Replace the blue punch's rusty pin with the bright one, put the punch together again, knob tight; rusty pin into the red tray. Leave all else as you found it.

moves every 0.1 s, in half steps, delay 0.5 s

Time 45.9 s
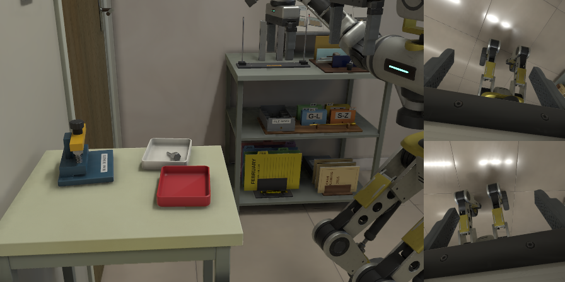C523 R550564552500600500473500596110e573521619 L572544472500600500473500596110e632509438

hold
B503500504
B511500514
B522501527
B532501541
L499502496 B541502552
R499500498 B549502562
R499500496 B555503569
B558504573
B559505575
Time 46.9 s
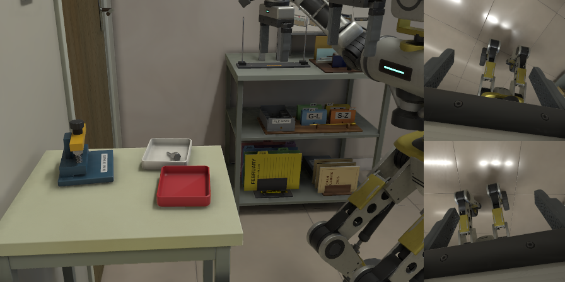C523 R543563545500600500467500594110e565521615 L569543466500600500467500594110e632509436

L502500499 B558504574
B556504571
B551503565
B544502556
B535502545
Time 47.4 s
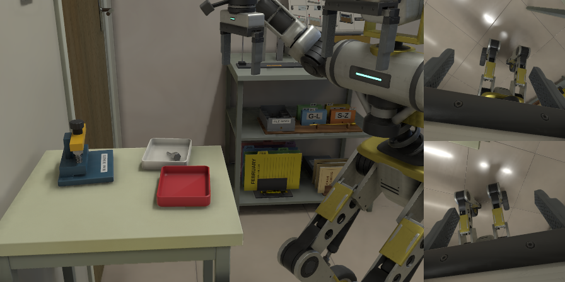C523 R518564507500600500445500584110e525521583 L563544437500600500445500584110e631509424

B526501533
R501500502 L501498502 B515500520
L499498502 B505500508
hold
hold
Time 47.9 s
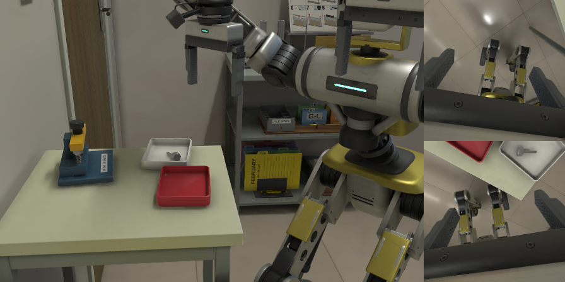C523 R504564466500600500427500568110e491521538 L565544409500600500427500568110e634509412

R500500500
hold
hold
R485502500500520500460
R467504501500544500460
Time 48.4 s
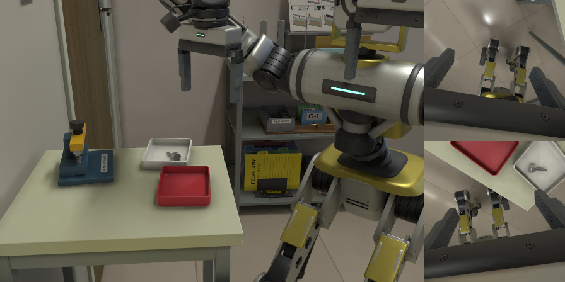C523 R502564457500600500423500564110e484521526 L566543403500600500423500564110e635509409

R449506502500568500460
R436508502500586500471e502498514
R430508501500594500500e504496513
R430508503500596500500e503498510
R430510503500596500500e501498504
R430510501501596502500e498502501
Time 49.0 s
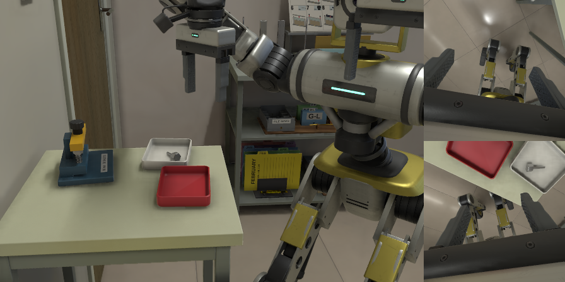C523 R499564457500600500434500575070e484522527 L566544403500600500423500564110e635509409

R432508501501594502500e491512496
R436508502500588500500
R449506502500568500500
R467504501501546502500
R484502501501524502500
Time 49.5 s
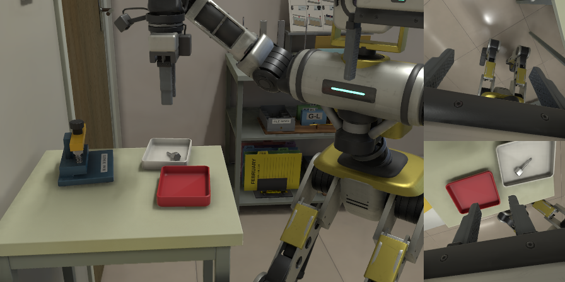C523 R481566458501600500513500599041e484521529 L566544403500600500423500564110e635509409

hold
hold
hold
hold
R486502502500520500500e492512500
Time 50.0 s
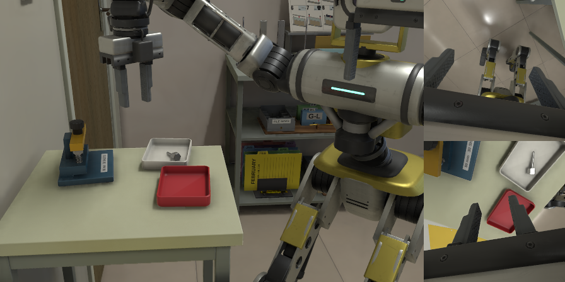C523 R466568458500600500574499567041e482523528 L566544403500600500423500564110e635509409

R468504505500544500500e489516499
R448508508500566500500
R436506510500582500500e489516491
R428508510500590500500
R426510511500592500500
R430508510501590502500e492516479
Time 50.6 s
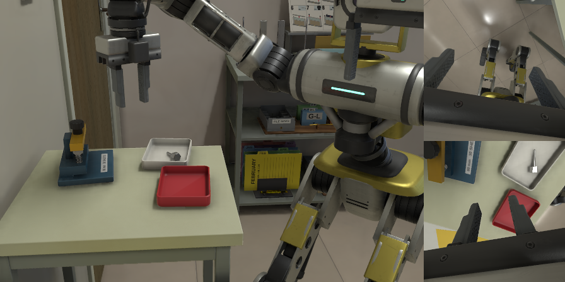C523 R464568458500600500580500560041e482524527 L566544403500600500423500564110e635509409

R436506510501586502500e491518477
R450506508500566500500
R466504505501544502500
R482502501501522502500
R494500500498508501500
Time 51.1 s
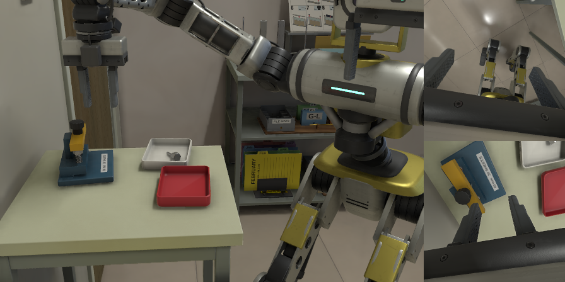C523 R447570461501600500600499490041e479528524 L566544403500600500423500564110e635509409

hold
hold
hold
hold
R500518500500504500500
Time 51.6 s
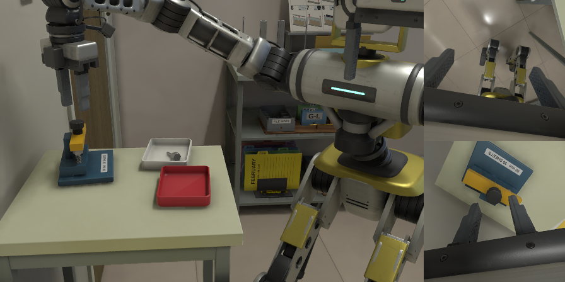C523 R436572463500600500581500441041e478531519 L566544403500600500423500564110e635509409

R500536500500508500500
R500544500502508499500e488522510
R500538500500508500500e488522510
R500534500500508500500
R500528500500506500500
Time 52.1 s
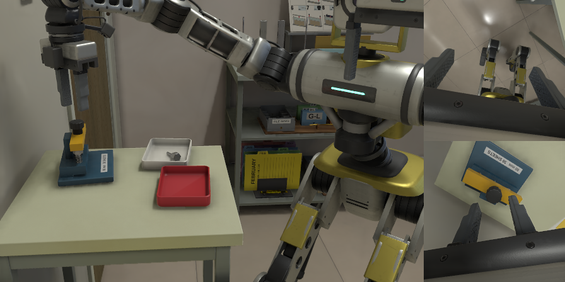C523 R436572462500600499580500440041e478531520 L566544403500600500423500564110e635509409

R500518500
hold
hold
R500500500500500500474
hold
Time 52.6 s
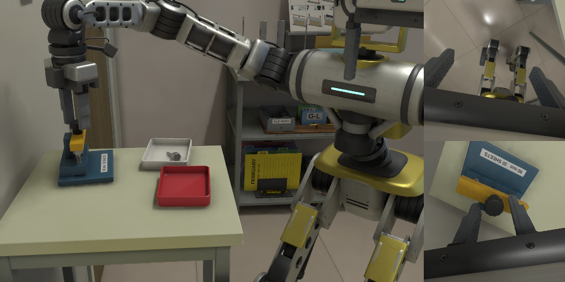C523 R436582462500600500575500434041e475535522 L566544403500600500423500564110e635509409

hold
hold
hold
hold
R500500500500454500500
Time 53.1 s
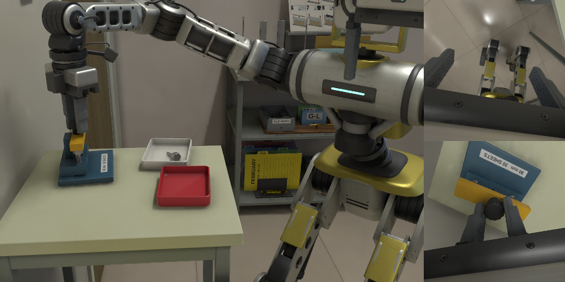C523 R435584463500600500575500434025e475536522 L566544403500600500423500564110e635509409

R500500500500408500500
R500500500500388500500
R500500500500394500500
R500500500500434500500
R500500500500476500500
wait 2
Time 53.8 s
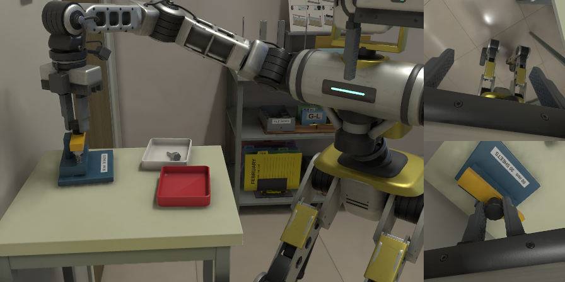C523 R435584463500600500596500471024e474537523 L566544403500600500423500564110e635509409

R500500500500458500500
R500500500500414500500e500500500
R500500500500396500500
R500500500500396500500
R500500500500396500500
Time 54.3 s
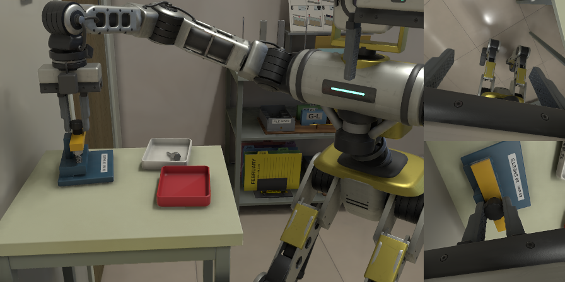C523 R435583463500600500599500511024e474539523 L566544403500600500423500564110e635509409

R500500500500394500500
R500500500500394500500
R500500500500394500500e500500500
R500500500500396500500
R500500500500396500500
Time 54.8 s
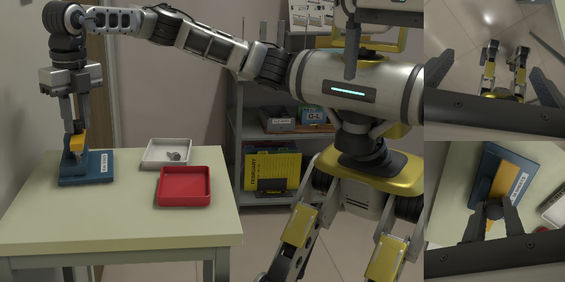C523 R436583463500600500562500578024e473540523 L566544403500600500423500564110e635509409

R500500500500394500500
R500500500500402500500
R500500500500438500500
hold
hold
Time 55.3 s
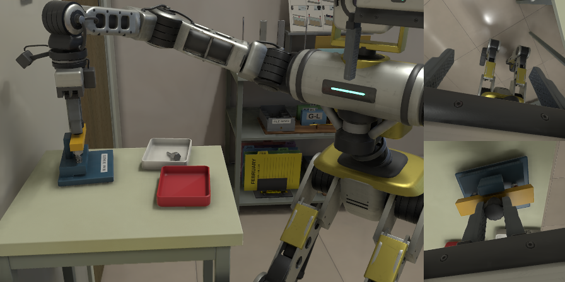C523 R436583463500600500470500595024e473541523 L566544403500600500423500564110e635509409

R500500500500500500500
hold
R500500500500500500510
hold
hold
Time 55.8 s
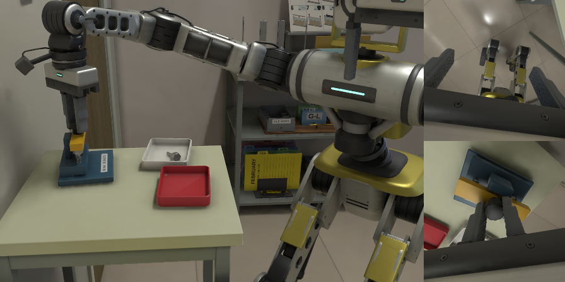C523 R436583463500600500423500564024e472543523 L566544403500600500423500564110e635509409

hold
R500500500500508500500
R500500500500544500500
R500500500500584500500e505488503
R499500498500602500500
R499498498500606500500
R500500500500608500500
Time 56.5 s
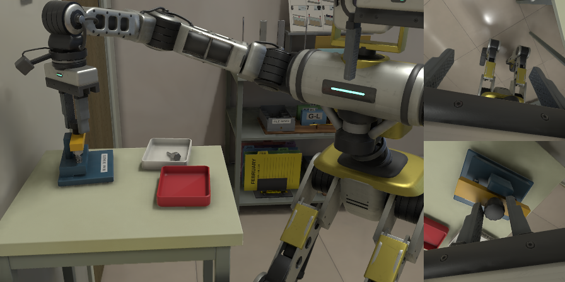C523 R436583463500600500423500564034e472543523 L566544403500600500423500564110e635509409

R500500500500608500500
R500500500500606500500
R500500500500606500500e504490501
R500500500500606500500
R502500499500608500500
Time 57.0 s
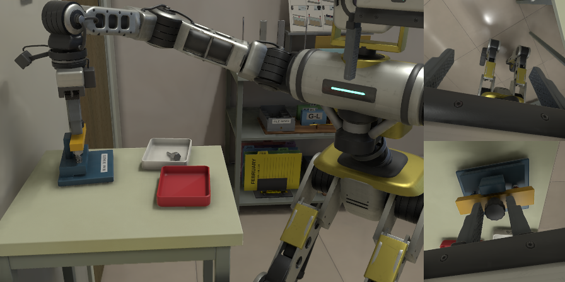C523 R435583462500600500483500599034e473541523 L566544403500600500423500564110e635509409

R500500500500608500500
R500500500500606500500
R500500500500606500500e507488502
R500500500500608500500
R500498500500608500500
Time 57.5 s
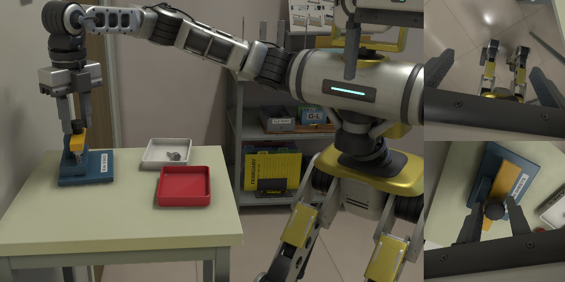C523 R435583462500600500573500568034e474539523 L566544403500600500423500564110e635509409

R500500500501600502500
R500500500501562502500
R500500500500522500500
hold
R500500500500500500485
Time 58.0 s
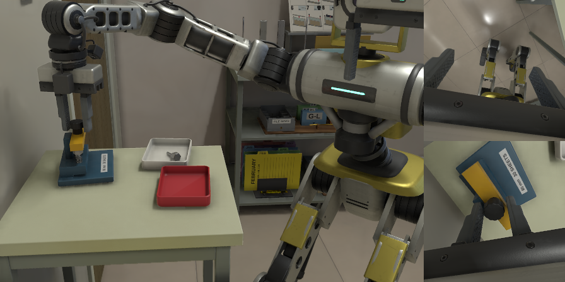C523 R436583462500600500597500475034e474537523 L566544403500600500423500564110e635509409

hold
hold
hold
R500500500500492500493
R500500500500456500504
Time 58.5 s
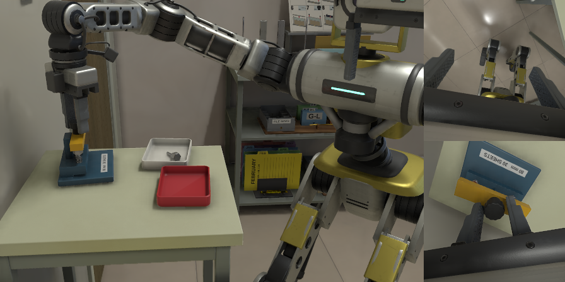C523 R435583463500600500575500433034e475537522 L566544403500600500423500564110e635509409

R500500500500416500500
R500500500500396500500e498504501
R500500500500392500500
R500500500500392500500
R500500500500392500500
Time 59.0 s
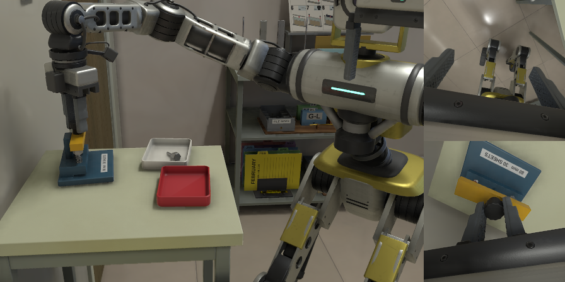C523 R435583463500600500578500438025e475537523 L566544403500600500423500564110e635509409

R500500500500392500500
R500500500500392500500e498504501
R500500500500392500500
R500500500500392500500
R500500500500392500500
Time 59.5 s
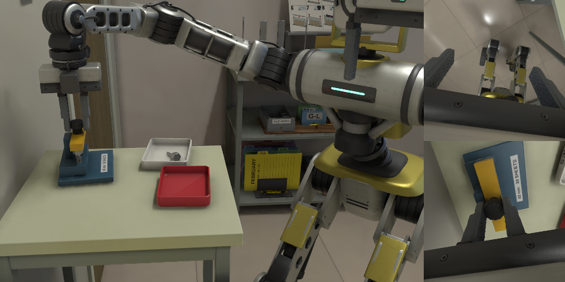C523 R436583463500600500596500528025e474539523 L566544403500600500423500564110e635509409

R500500500500392500500e499500498
R500500500500392500500
R500500500501392502500
R500500500501392502500
R500500500500400500500
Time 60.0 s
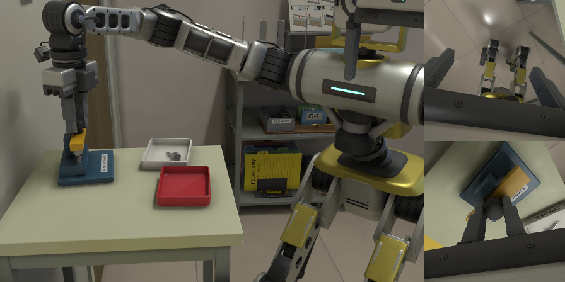C523 R436583463500600500528500596025e473541523 L566544403500600500423500564110e635509409

R499500498500438500500
R499500498500476500500
hold
hold
R500500500500502500510
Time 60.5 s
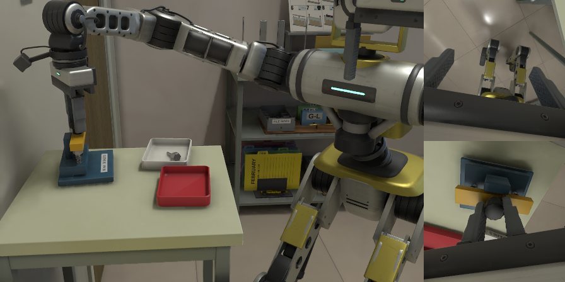C523 R436583463500600500435500576025e472542523 L566544403500600500423500564110e635509409

R500500500500502500509
hold
hold
R500500500500508500500
R500500500500544500500
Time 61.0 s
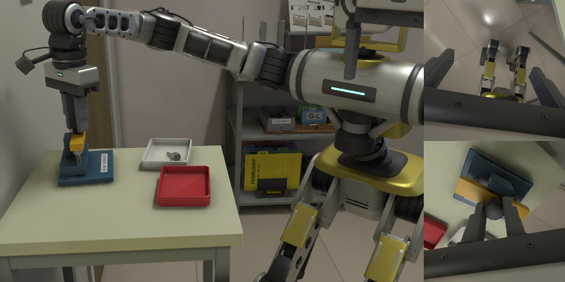C523 R436583463500600500421500562025e472543523 L566544403500600500423500564110e635509409

R500500500500584500500e504488501
R499500498500604500500
R499500498500608500500
R500502500500608500500
R500500500500608500500
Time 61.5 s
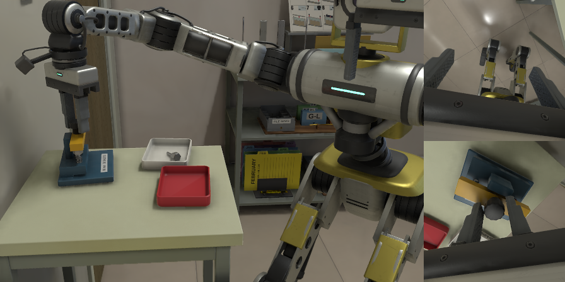C523 R436583463500600500426500567034e472543523 L566544403500600500423500564110e635509409

R500498500500608500500
R500500500500608500500e504490499
R500500500500608500500
R500500500500608500500
R500500500500608500500
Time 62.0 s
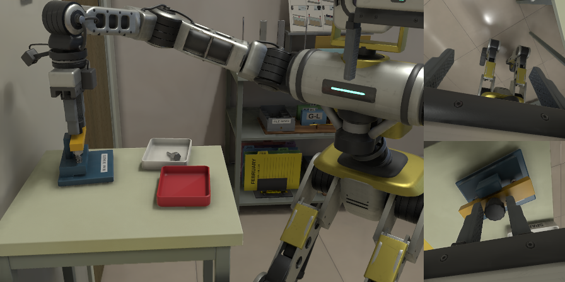C523 R436583462500600500512500599034e473541523 L566544403500600500423500564110e635509409

R500500500498608501500
R500500500498608501500e505488503
R501500502500608500500
R500500500500608500500
R500500500500600500500
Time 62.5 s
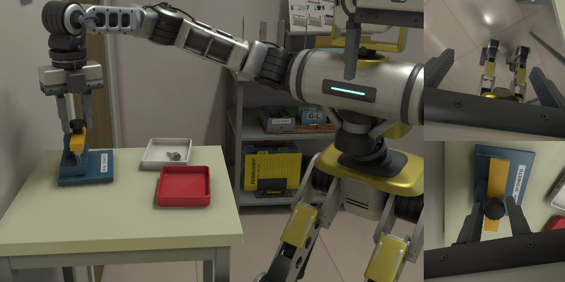C523 R435583462500600501590500544034e474539523 L566544403500600500423500564110e635509409

R500500500500564500500
hold
hold
R500500500500500500485
hold
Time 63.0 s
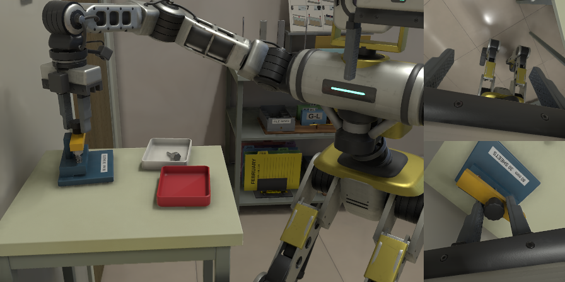C523 R436583463500600500586500448034e474537523 L566544403500600500423500564110e635509409

hold
hold
R500500500500492500493
R500500500500454500504
R500500500500416500500
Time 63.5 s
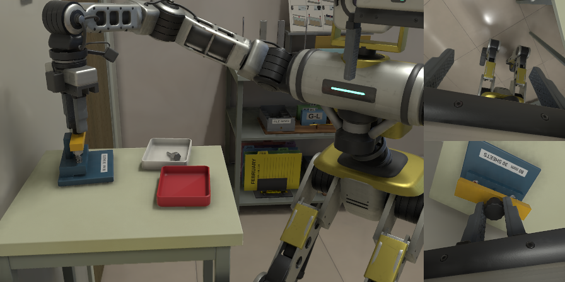C523 R435583463500600500574500433025e475537523 L566544403500600500423500564110e635509409

R500500500500396500500e498502501
R500500500500392500500
R500500500500392500500
R500500500500392500500
R500500500500392500500
R500500500500392500500
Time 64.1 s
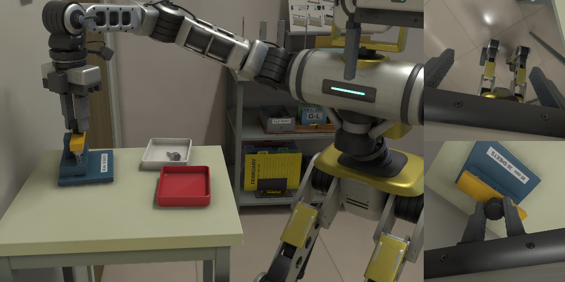C523 R435583463500600500592500460025e474538523 L566544403500600500423500564110e635509409

R500500500501392502500e500502500
R500500500501392502500
R500500500500392500500
R500500500500392500500
R500500500500392500500
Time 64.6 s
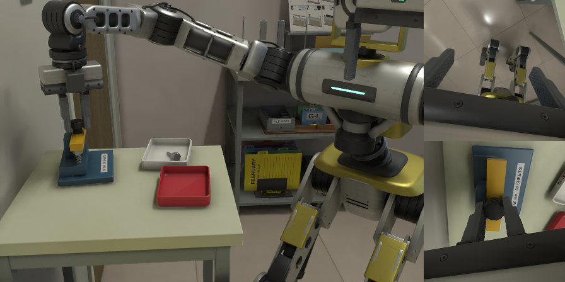C523 R436583463500600500583500555025e473540523 L566544403500600500423500564110e635509409

R500500500500392500500e500500500
R500500500500394500500
R500500500500400500500
R500500500500436500500
R500500500500476500500
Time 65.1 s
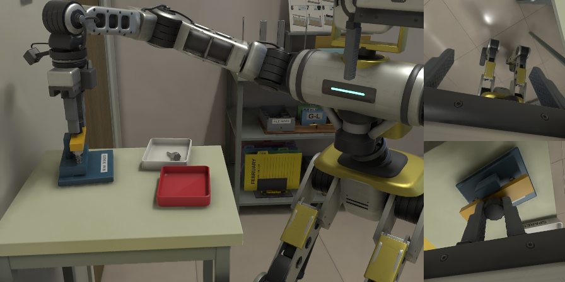C523 R436583463500600500499500600025e473541523 L566544403500600500423500564110e635509409

hold
hold
R500500500500500500510
R500500500500500500509
hold
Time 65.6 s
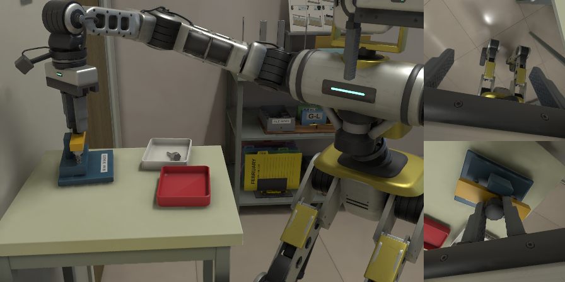C523 R436583463500600500423500564025e472542523 L566544403500600500423500564110e635509409

hold
R500500500500508500500
R500500500500544500500
R500500500500584500500
R500500500500604500500
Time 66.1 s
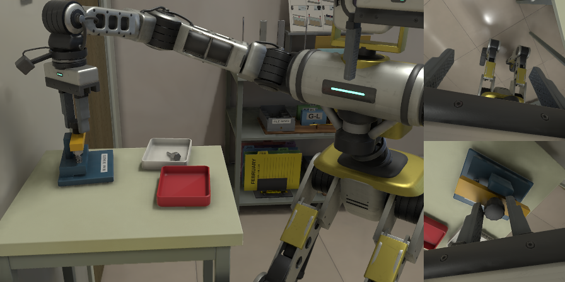C523 R436583463500600500422500562034e472542523 L566544403500600500423500564110e635509409

R500500500500608500500e504488499
R500500500500608500500
R499498498500608500500
R500500500500608500500
R500500500500608500500
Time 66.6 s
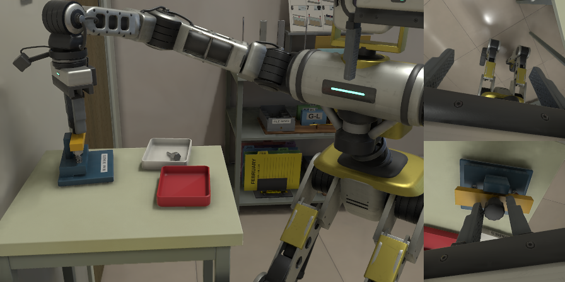C523 R436583463500600500454500589034e472542523 L566544403500600500423500564110e635509409

R500500500500608500500e504490501
R500500500500608500500
R500500500500608500500
R500500500498608501500
R500500500498608501500
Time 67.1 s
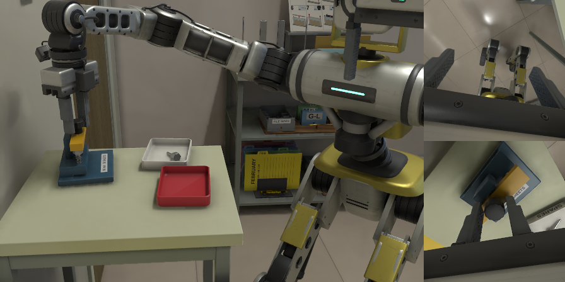C523 R435583463500600500550500587034e473540523 L566544403500600500423500564110e635509409

R500500500500608500500e506488498
R500500500500608500500
R500498500500600500500
R500500500500562500500
R500502500500524500500
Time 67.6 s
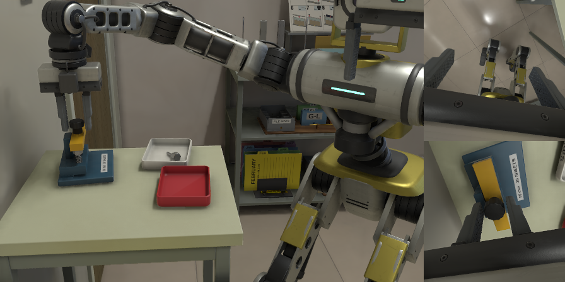C523 R435583463500600500600500505034e474539523 L566544403500600500423500564110e635509409

hold
R500500500500500500485
R500500500500498500500
hold
hold
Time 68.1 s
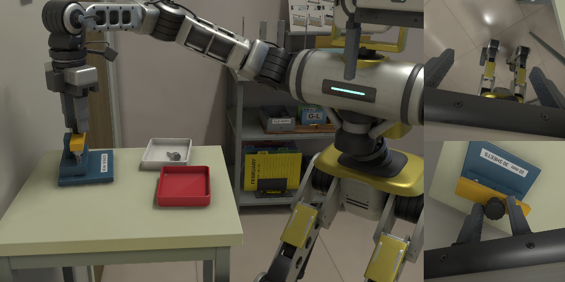C523 R435583463500600500574500433034e475536523 L566544403500600500423500564110e635509409

R500500500500492500493
R500500500500456500504
R500500500500416500500
R500500500500396500500
R500498500500392500500e500502500
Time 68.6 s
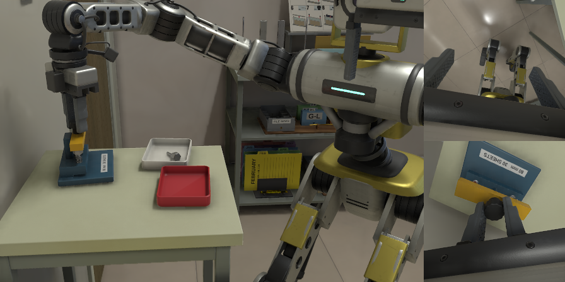C523 R435583463500600500574500433025e475537523 L566544403500600500423500564110e635509409

R500498500500392500500
R500498500500392500500
R500498500500392500500
R500500500500392500500
R500500500501392502500
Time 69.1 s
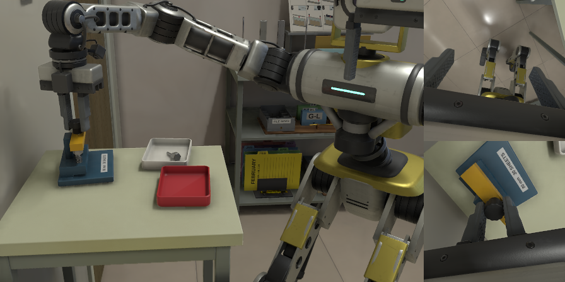C523 R435583463500600500599500488025e474538523 L566544403500600500423500564110e635509409

R500500500501392502500e498500499
R500498500500392500500
R500498500500392500500
R500498500500392500500
R500496500500392500500
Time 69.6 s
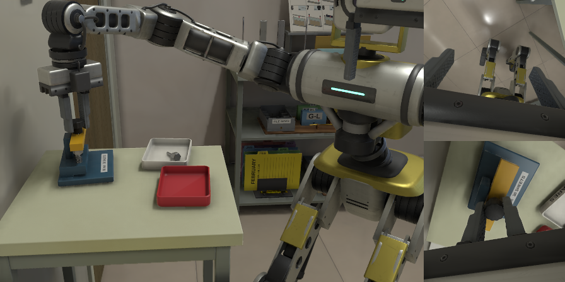C523 R436583463500600500563500577025e473540523 L566544403500600500423500564110e635509409

R500494500500394500500e499500498
R500494500500400500500
R500494500500436500500
R500494500500476500500
hold
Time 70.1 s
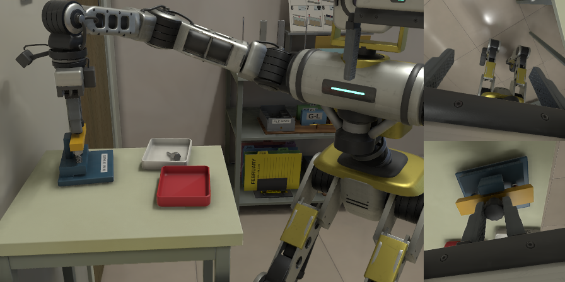C523 R436583463500600500469500595025e473542523 L566544403500600500423500564110e635509409

hold
R500500500500500500500
hold
hold
hold
